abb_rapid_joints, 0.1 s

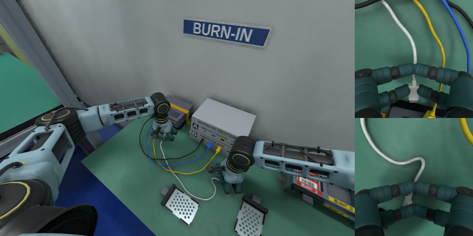R joints 92 27 -115 106 85 -66 54, 402 -68 9, -1 0 -100, 90 43 -1, 0, tips 19 -5 108, 19 7 108, -19 5 104, -19 -5 104. L joints 65 51 -76 95 74 -85 -42, 494 246 29, 0 0 -100, -9 100 -1, 0, tips 19 5 108, 19 -6 107, -19 -12 107, -19 12 107. Torso joints 721. Base. Camera 131 32 575, 67 26 -70, 37 -93 0
T_ROB_R: MoveAbsJ [91.7,26.9,-115.1,106.1,85.0,-66.4,54.4], vmax, fine, tool0;
T_ROB_R: g_MoveTo 0.0;
T_ROB_R: Set_thumb [18.6,-5.0,107.8];
T_ROB_R: Set_index [18.6,6.8,108.3];
T_ROB_R: Set_middle [-18.6,4.9,103.8];
T_ROB_R: Set_ring [-18.6,-5.0,103.6];
T_ROB_L: MoveAbsJ [64.9,50.7,-76.0,94.7,73.8,-85.1,-42.1], vmax, fine, tool0;
T_ROB_L: g_MoveTo 0.0;
T_ROB_L: Set_thumb [18.6,5.0,107.5];
T_ROB_L: Set_index [18.6,-5.7,107.3];
T_ROB_L: Set_middle [-18.6,-12.5,107.0];
T_ROB_L: Set_ring [-18.6,12.3,106.9];
Set_torso [721.0];
Set_base [0.0,0.0,0.0];

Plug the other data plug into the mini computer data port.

T_ROB_R: MoveAbsJ [91.6,26.9,-115.3,106.3,84.4,-66.0,54.7], vmax, fine, tool0;
T_ROB_R: g_MoveTo 24.9;
T_ROB_R: Set_thumb [18.6,-22.2,109.0];
T_ROB_R: Set_index [18.6,22.8,108.5];
T_ROB_R: Set_middle [-18.6,22.7,108.9];
T_ROB_R: Set_ring [-18.6,-22.2,108.6];
T_ROB_L: MoveAbsJ [66.6,48.1,-76.7,88.5,74.4,-85.2,-58.4], vmax, fine, tool0;
T_ROB_L: Set_thumb [18.6,-10.3,92.0];
T_ROB_L: Set_index [18.6,16.3,82.0];
T_ROB_L: Set_middle [-18.6,10.4,82.5];
T_ROB_L: Set_ring [-18.6,-10.5,82.9];
Set_base [0.1,0.0,0.0];
